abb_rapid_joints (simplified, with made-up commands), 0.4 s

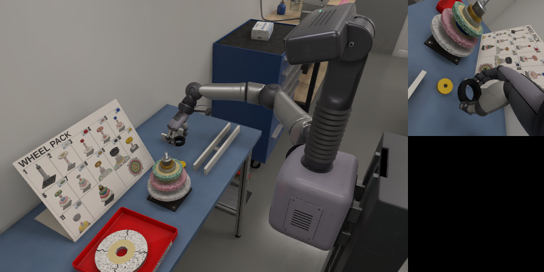R joints 95 53 80 70 -53 -65 -62, 569 -220 107, 0 -1 -100, 34 94 0, 44, tips 13 12 104, 20 69 105, 5 68 105, -9 34 50. Torso joints 725. Base. Camera 38 558 806, 38 -71 -59, -88 -47 0
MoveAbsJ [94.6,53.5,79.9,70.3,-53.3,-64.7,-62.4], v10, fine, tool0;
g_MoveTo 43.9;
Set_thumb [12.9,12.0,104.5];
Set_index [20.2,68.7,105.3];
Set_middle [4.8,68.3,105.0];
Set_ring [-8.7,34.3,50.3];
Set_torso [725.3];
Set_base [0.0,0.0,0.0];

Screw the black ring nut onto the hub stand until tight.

MoveAbsJ [101.2,42.6,83.3,66.2,-47.1,-85.9,-78.0], v300, fine, tool0;
g_MoveTo 28.9;
Set_thumb [13.9,38.1,98.5];
Set_index [18.8,54.6,103.3];
Set_middle [4.8,54.4,101.9];
Set_ring [-8.7,35.3,48.3];
Set_base [-0.2,0.0,0.0];
